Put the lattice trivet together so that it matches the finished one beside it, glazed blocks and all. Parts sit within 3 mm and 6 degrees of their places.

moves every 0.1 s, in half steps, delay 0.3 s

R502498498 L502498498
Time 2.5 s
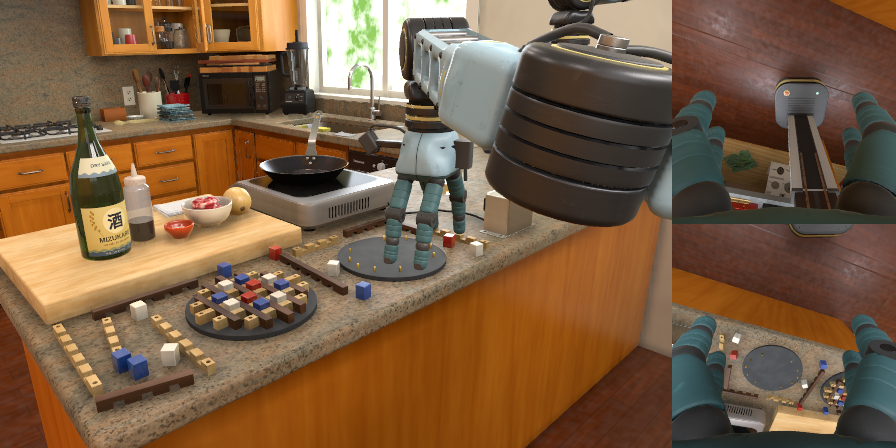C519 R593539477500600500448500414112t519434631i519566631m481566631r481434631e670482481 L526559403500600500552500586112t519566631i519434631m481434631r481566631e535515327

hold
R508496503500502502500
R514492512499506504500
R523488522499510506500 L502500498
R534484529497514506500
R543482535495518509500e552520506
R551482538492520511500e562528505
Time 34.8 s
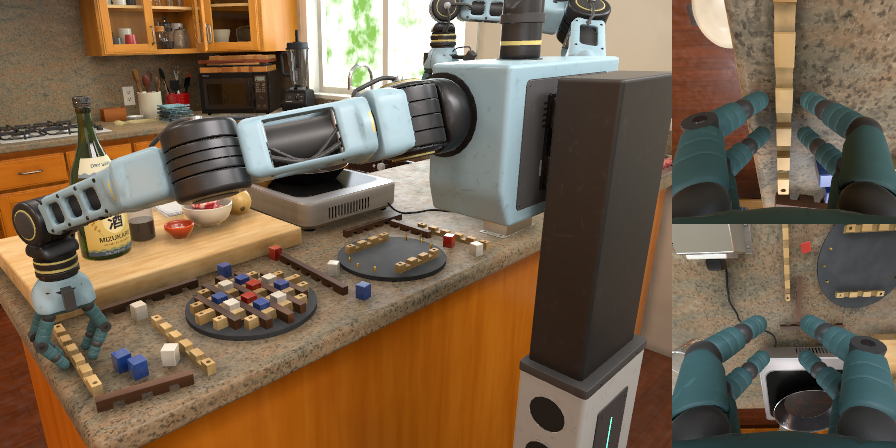C519 R561539574500600500424500436028t519478632i519522631m481522631r481478631e636494563 L393615432500600500578500563022t519520631i519481631m481481631r481518631e460534404

Lt500498499i500503499m500503499r500496499
Lt500494497i500511496m500511496r500488496
Lt500489495i500519491m500519491r500480491
L504492501t500487494i500522489m500522489r500477489
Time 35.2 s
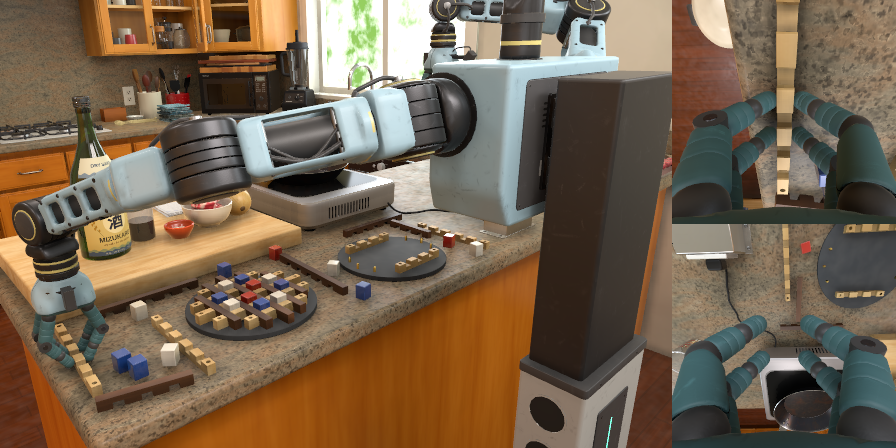C519 R561539574500600500424500436028t519478632i519522631m481522631r481478631e636494563 L393615432500600500578500563012t519515631i519487631m481486631r481515631e460534404

L504482501t500487494r500478488
L509458505500498500500
L522426513500494500500
L549410536500484500500m500522489
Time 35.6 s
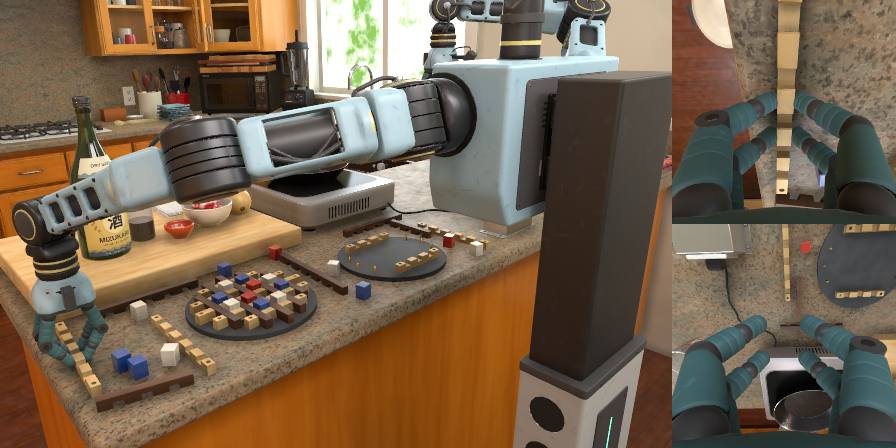C519 R561539574500600500424500436028t519478632i519522631m481522631r481478631e636494563 L393614432500600500578500563008t519513630i519489630m481488630r481513631e460534404

L582416559500472500500
L612436579500462500500
L626456591500456500500
L633468597500454498500
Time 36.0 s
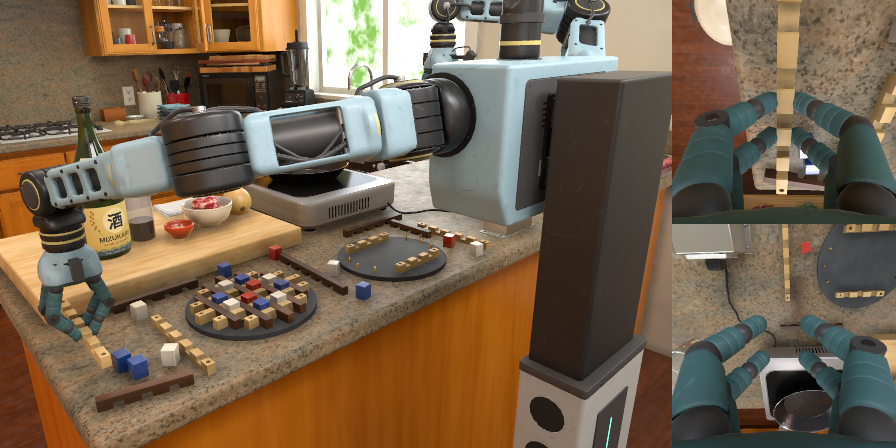C519 R561539574500600500424500436028t519478632i519522631m481522631r481478631e636494563 L398603436500600500574500567008t519513630i519489630m481488630r481512630e463531399

L635476599500454498500
L637480597500454498500
L637482599500454498500
L637486599502454498500
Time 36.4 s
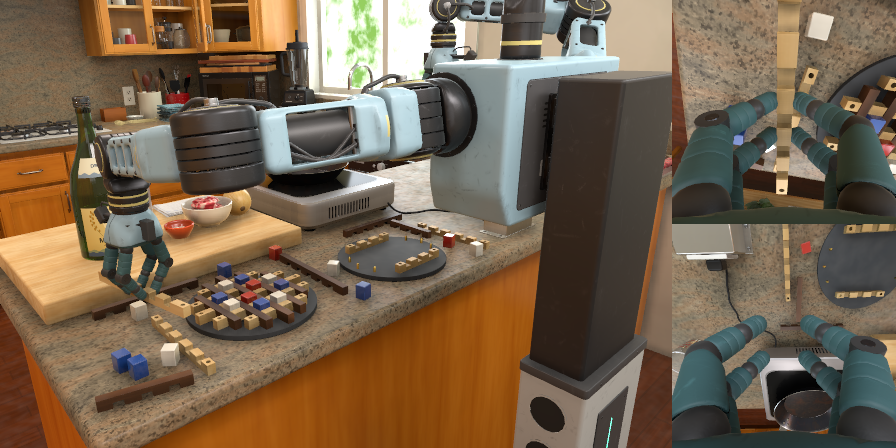C519 R561539574500600500424500436028t519478632i519522631m481522631r481478631e636494563 L419595451499600500554501584008t519513630i519489630m481488630r481512630e467529392

L637490599503454496500
Re496500499 L637494597503454496500e464506563
L637498597501452496500
L635502599500452498500
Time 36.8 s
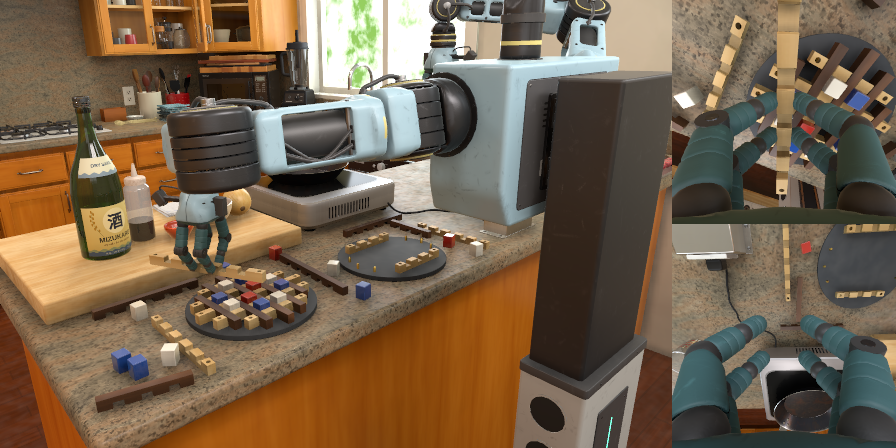C519 R561539574500600500424500436028t519478632i519522631m481522631r481478631e636494563 L439592466498600499533501594008t519513630i519489630m481488630r481512630e465529394

L637506597500452498500
L637512597500454498500
L637514597502454498500e477512644
L637518597502454498500
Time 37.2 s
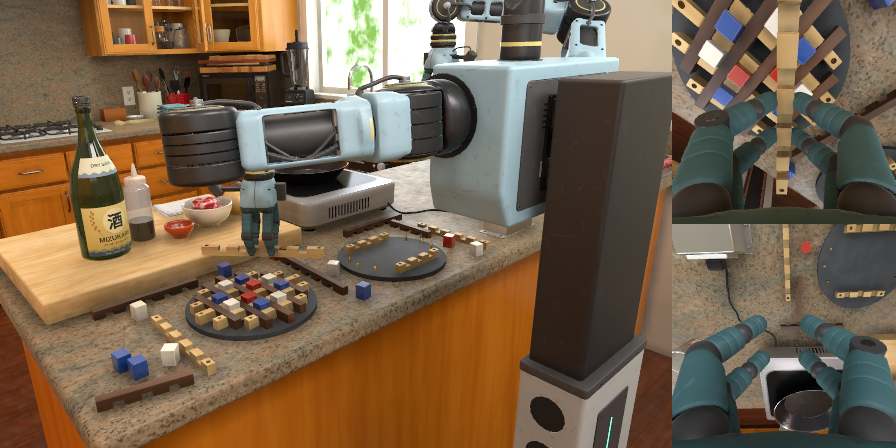C519 R561539574500600500424500436028t519478632i519522631m481522631r481478631e636494563 L465592485499600499502501600008t519513630i519489630m481488630r481512630e459530407

L637522597502454498500
L637526597500454498500
L635528597502454498500
L636528595502454498500
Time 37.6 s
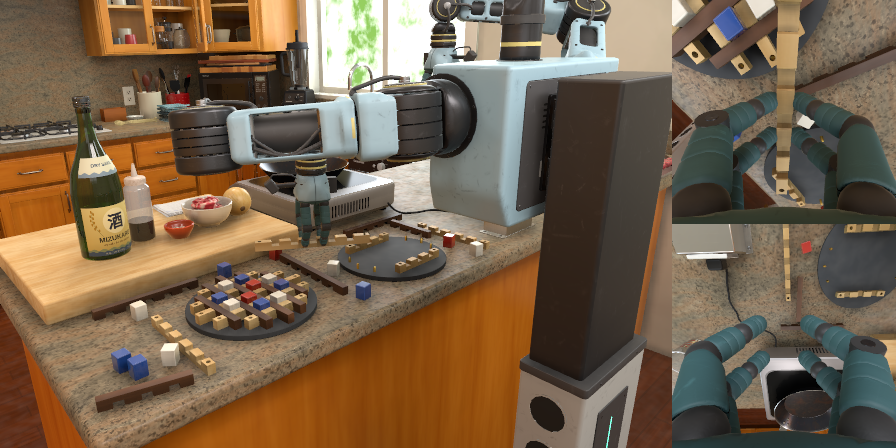C519 R561539574500600500424500436028t519478632i519522631m481522631r481478631e636494563 L488595502499600500474500597008t519513630i519489630m481488630r481512630e454533431

L636528595502454498500
L623532585502458498500
L601538568502466498500
L568534544502478498500t500489496i500521489m500522488
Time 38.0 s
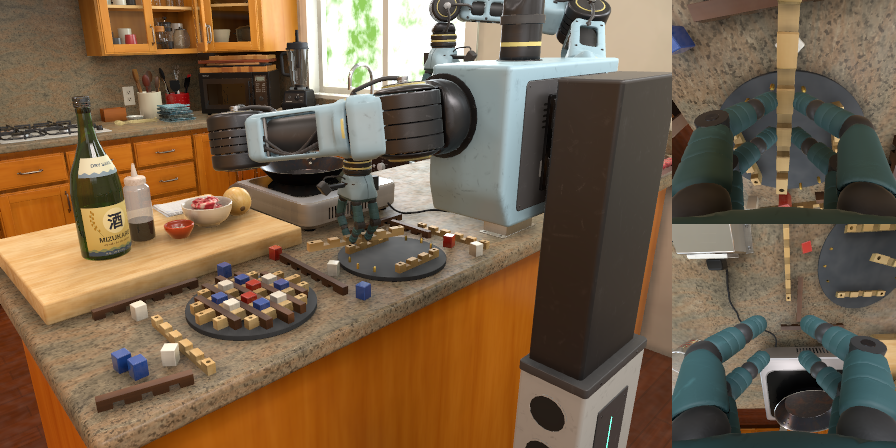C519 R561539575500600500424500436028t519478632i519522631m481522631r481478631e636494563 L511599519499600499449500586008t519513630i519489630m481488630r481512630e460538458

L537522522502488498500
hold
hold
hold
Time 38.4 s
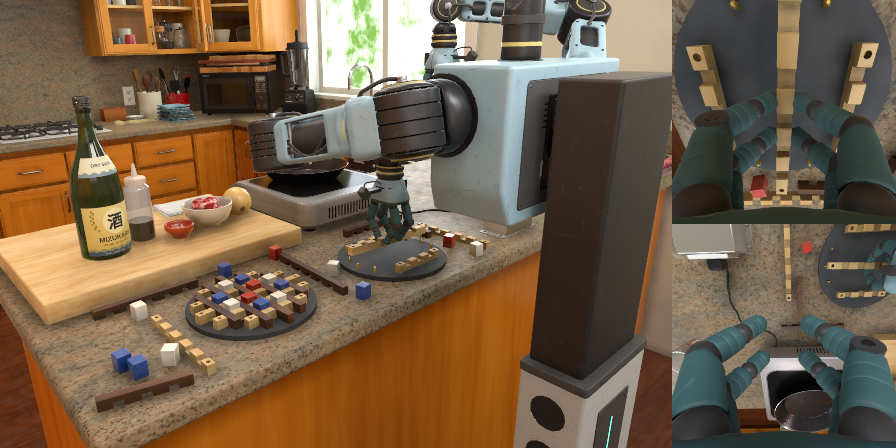C519 R562539575500600500424500436028t519478632i519522631m481522631r481478631e636494563 L527605530499600499434500575008t519513630i519489630m481488630r481512630e472543476

hold
hold
hold
L499500496
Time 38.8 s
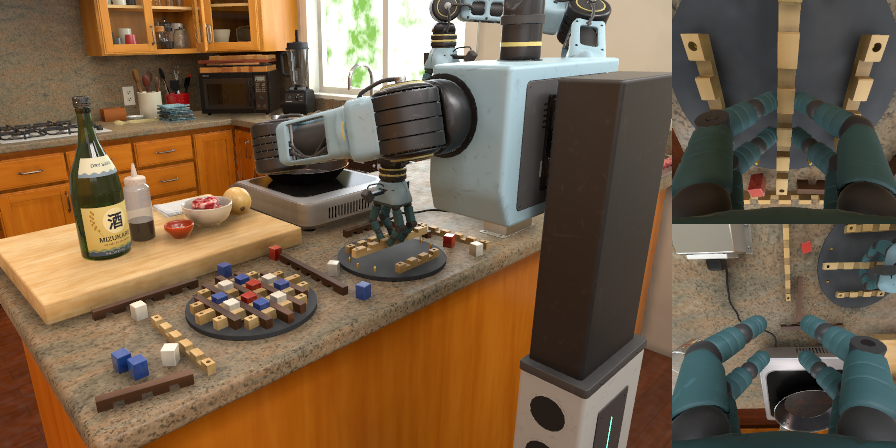C519 R561539574500600500424500436028t519478632i519522631m481522631r481478631e636494563 L528606531500600500433500574008t519513630i519489630m481488630r481512630e474544477

hold
hold
hold
hold
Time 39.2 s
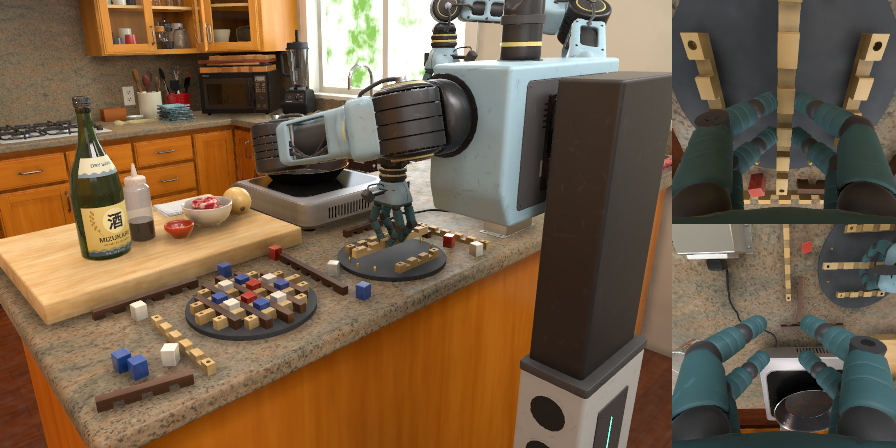C519 R561539575500600500424500436028t519478632i519522631m481522631r481478631e636494563 L528606531500600500433500574008t519513630i519489630m481488630r481512630e474544477

L501498496500498500500
L499498494500496500500
L499502494500496500500
L499506496
L501510496500498500500
L500512498
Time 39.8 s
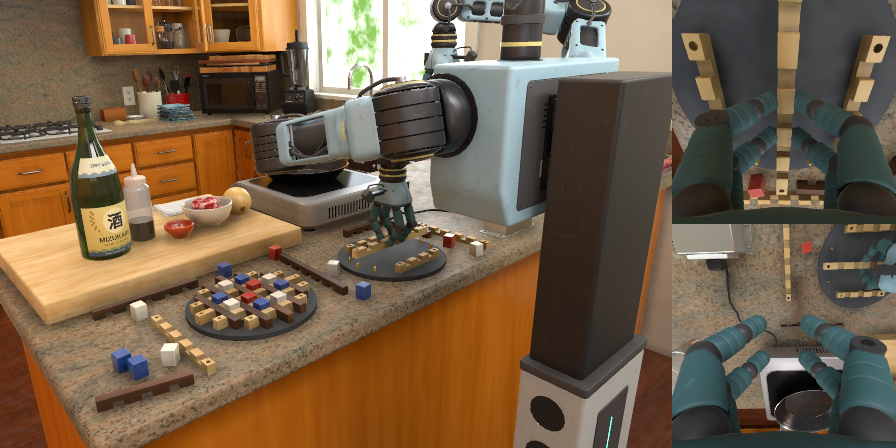C519 R561539575500600500424500436028t519478632i519522631m481522631r481478631e636494563 L528606530500600500432500573008t519513630i519489630m481488630r481512630e473544477

L500514498
L500514498
L501514496
L501512496
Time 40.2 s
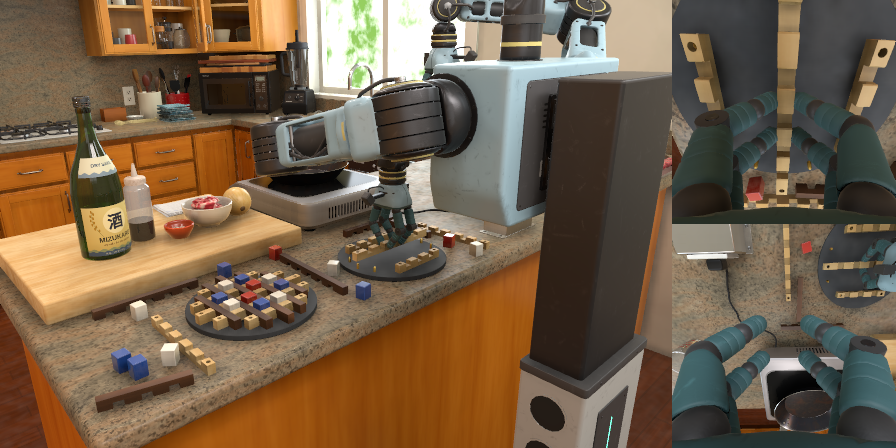C519 R561539575500600500424500436028t519478632i519522631m481522631r481478631e636494563 L528608530500600499431500572008t519513630i519489630m481488630r481512630e474545477

L501512496
L500512498
L498510498
L498506498
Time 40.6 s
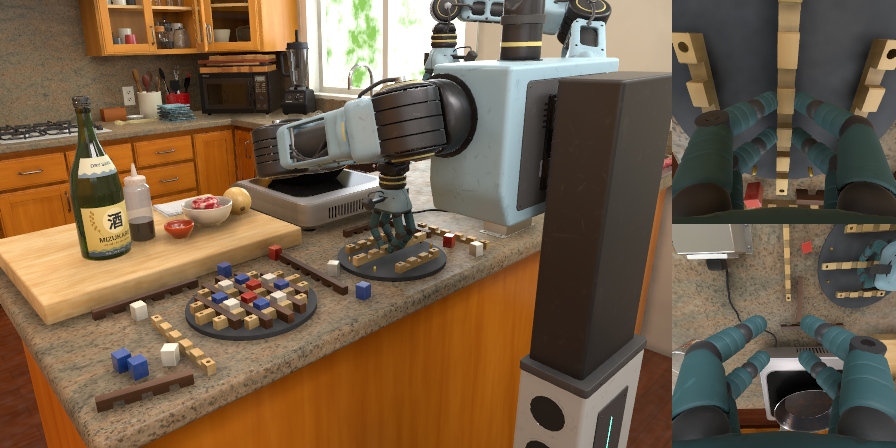C519 R561539575500600500424500436028t519478632i519522631m481522631r481478631e636494563 L528610530500600500431500572008t519513630i519489630m481488630r481512630e474546477

hold
hold
Lt500491497i500516493m500517492r500483492
L500496498t500497499i500506498m500506498r500494498
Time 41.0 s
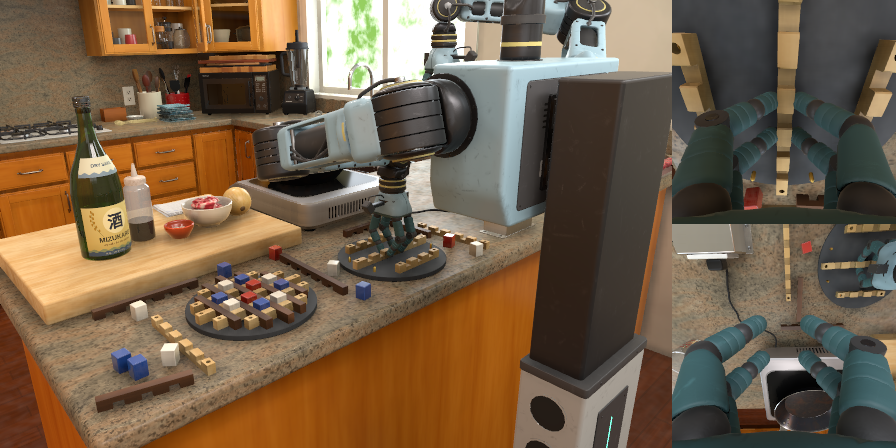C519 R561539575500600500424500436028t519478632i519522631m481522631r481478631e636494563 L528612530500600499431500572008t519514630i519489630m481488630r481512630e474547477

Lt500501500i500499500m500499500r500501500
L500492498t500503500i500497500m500497500r500503500
L501478496t500505500i500495500m500495500r500505500
L497460493t500508500i500491500m500492500r500508500e490474499
L481438481500492500500t500505500
L461428466500482500500r500504500
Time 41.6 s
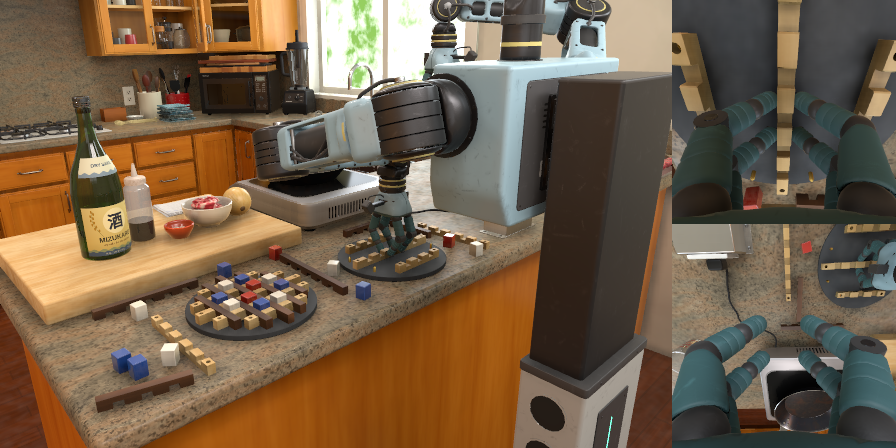C519 R561539575500600500424500436028t519478632i519522631m481522631r481478631e636494563 L528612530500600500431500572012t519515631i519487631m481486631r481515631e474547477

L428440439500468500500
L399462416500458500500
L381480402500450500500
L376486395498446500500
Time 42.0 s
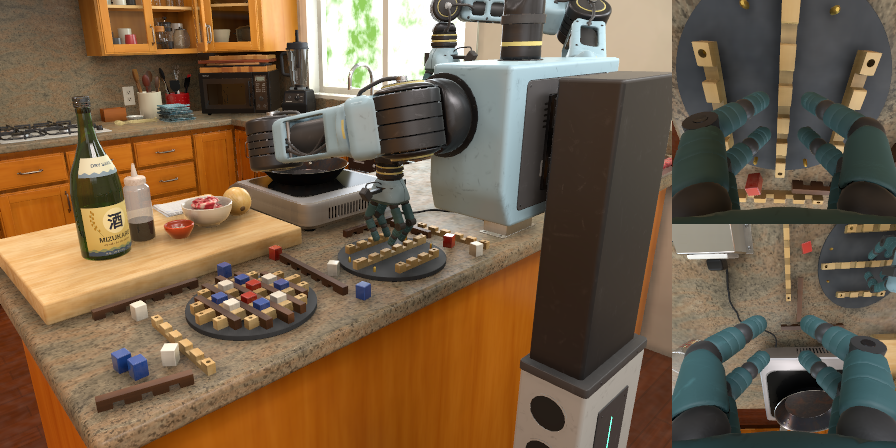C519 R561539575500600500424500436028t519478632i519522631m481522631r481478631e636494563 L526605529500600500429500571026t519522631i519480631m481480631r481521631e471542475

L376488393498446500500
L378490395498446500500
L378490395498446502500
L378490395498446502500
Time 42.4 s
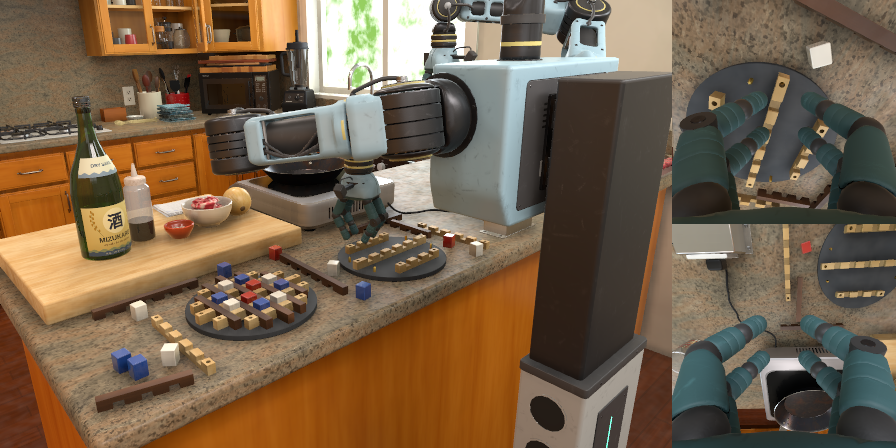C519 R561539574500600500424500436028t519478632i519522631m481522631r481478631e636494563 L506597513500600501412500547027t519522631i519478631m481478631r481522631e458539453

L376490395498446502500
L376490395498446500500
L376490395498446500500
L376490395498446502500
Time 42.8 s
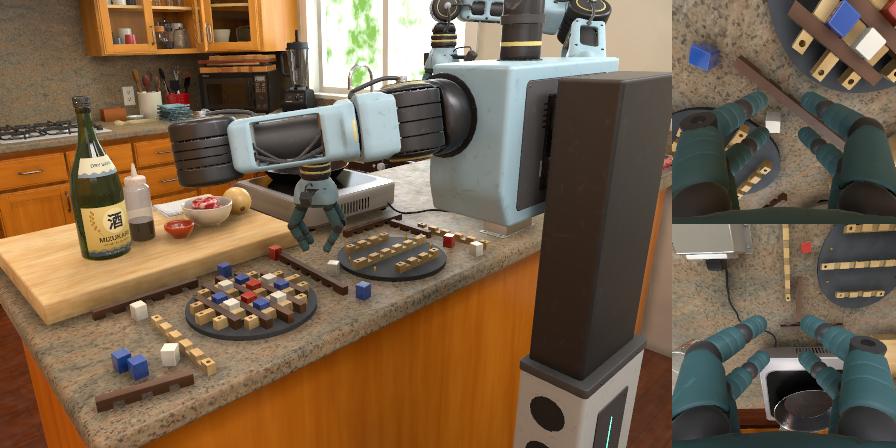C519 R561539574500600500424500436028t519478632i519522631m481522631r481478631e636494563 L485596496500600501401500517027t519522631i519478631m481478631r481522631e455536425

L376490395498446502500
L376490395498446502500
L376496395498446502500
L378508397498446502500
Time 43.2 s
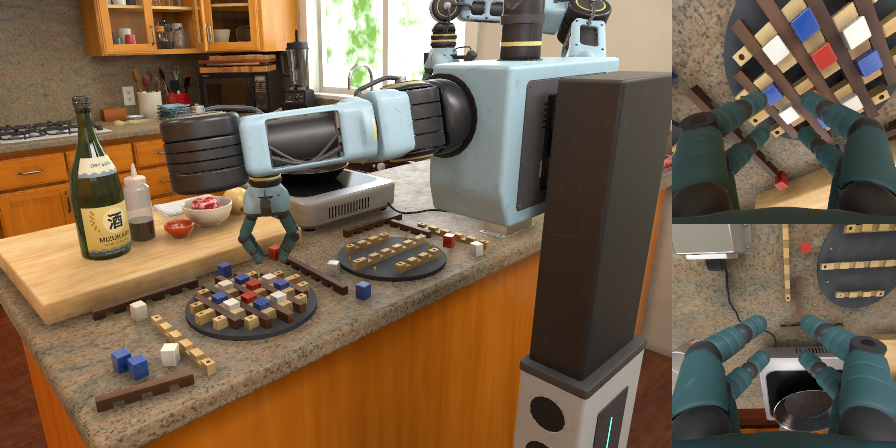C519 R561539574500600500424500436028t519478632i519522631m481522631r481478631e636494563 L464594478501600501401501485027t519522631i519478631m481478631r481522631e461531402

L383532400498448502500
L394556410498454502500
L423574432498466502500
L454578457500480502500
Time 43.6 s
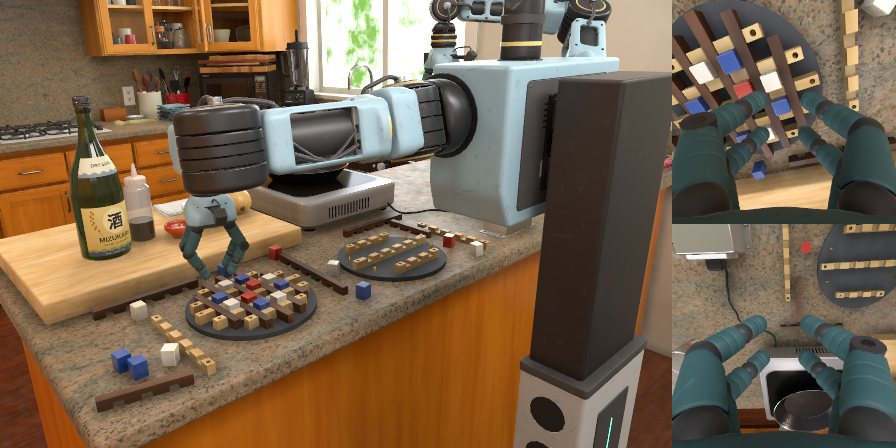C519 R561539574500600500424500436028t519478632i519522631m481522631r481478631e636494563 L442593461501600501411501454027t519522631i519478631m481478631r481522631e469528390

L481558479499490504500
hold
hold
hold
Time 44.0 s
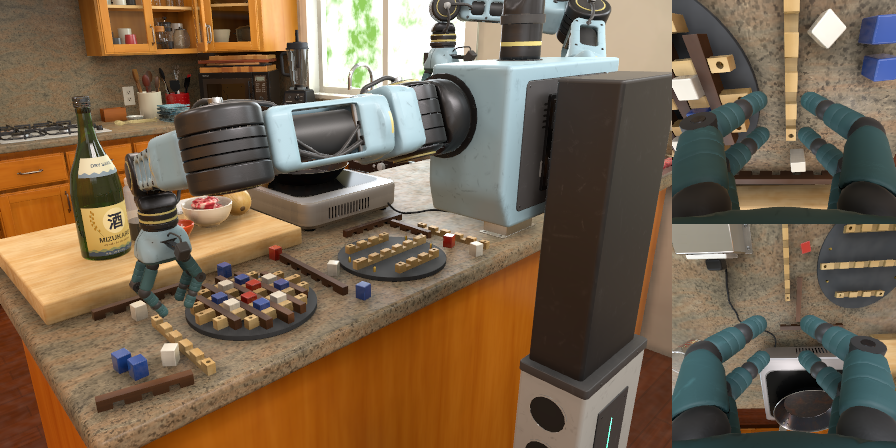C519 R561539574500600500424500436028t519478632i519522631m481522631r481478631e636494563 L427604449502600500423501436027t519522631i519478631m481478631r481522631e469528389

hold
hold
hold
hold
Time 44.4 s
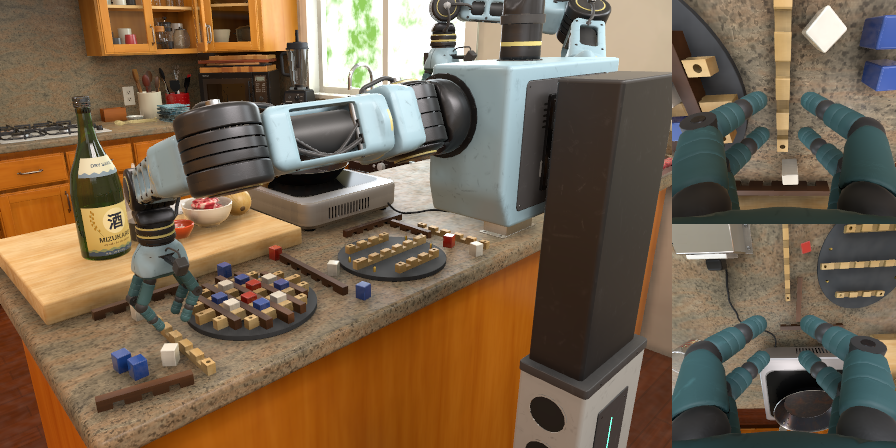C519 R561539574500600500424500436028t519478632i519522631m481522631r481478631e636494563 L426608448500600500424500435027t519522631i519478631m481478631r481522631e469529389

L504498501
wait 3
L502514500
L504530501500500498500
L504536501
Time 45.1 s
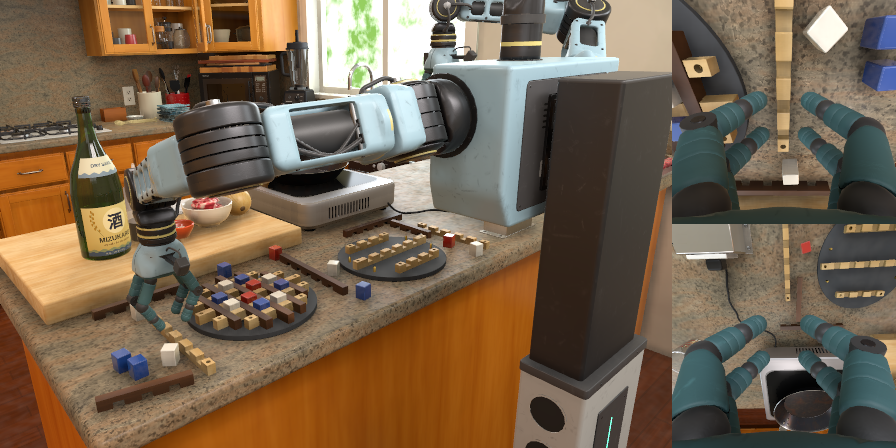C519 R561539574500600500424500436028t519478632i519522631m481522631r481478631e636494563 L426608448500600500424500435027t519522631i519478631m481478631r481522631e469529389

L504532499
L502520498
hold
hold
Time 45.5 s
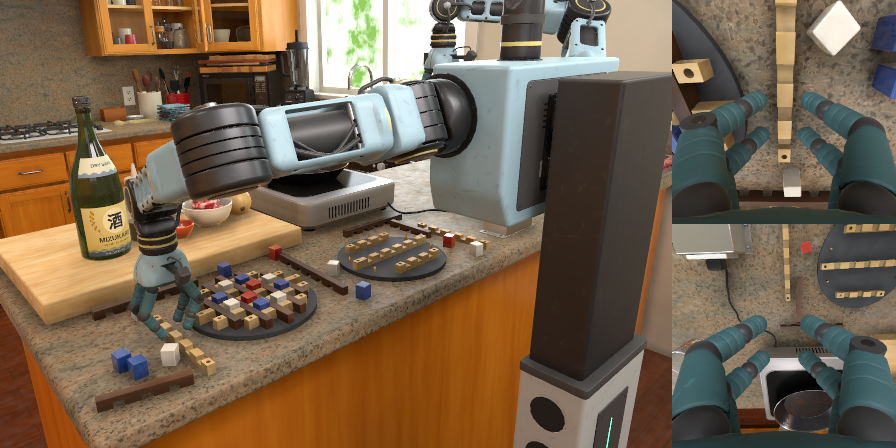C519 R561539574500600500424500436028t519478632i519522631m481522631r481478631e636494563 L426613448501600500424501435027t519522631i519478631m481478631r481522631e468529390

hold
Lt500495500i500505500m500505500r500494500
Lt500498500i500501500m500501500r500498500
Lt500495499i500509498m500509498r500490498
Lt500496500i500504500m500504500r500495500
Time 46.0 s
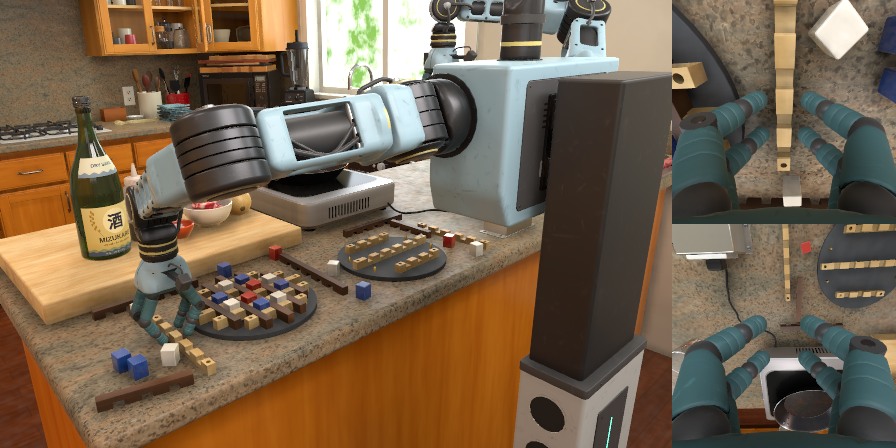C519 R561539574500600500424500436028t519478632i519522631m481522631r481478631e636494563 L426615448501600500424501435027t519522631i519478631m481478631r481522631e468530391

hold
Li500502501m500502501r500497501
Lt500497501i500503501m500503501
Lt500497500i500504500m500504500
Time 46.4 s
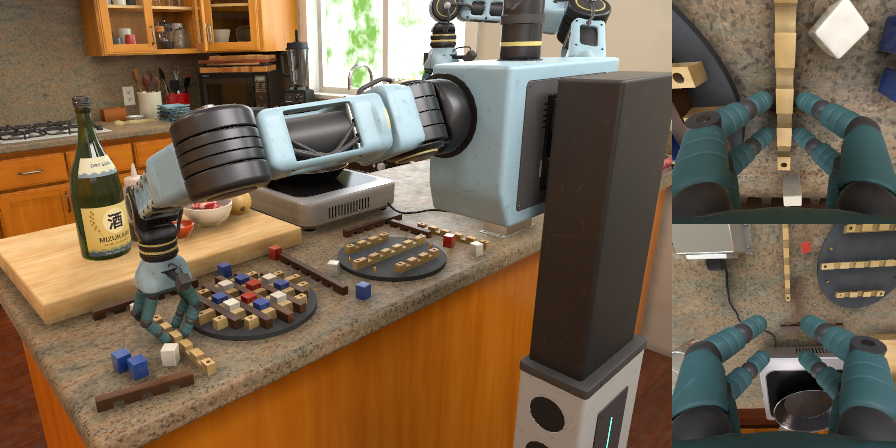C519 R561539574500600500424500436028t519478632i519522631m481522631r481478631e636494563 L426615448501600500424501435017t519517630i519484630m481484630r481515630e468530391

Lt500496499i500507498m500507498r500493497
Lt500491496i500515493m500515493r500484492
L502498498t500488494i500520490m500520490r500478489
L502488498t500489495i500518491m500518491r500481491
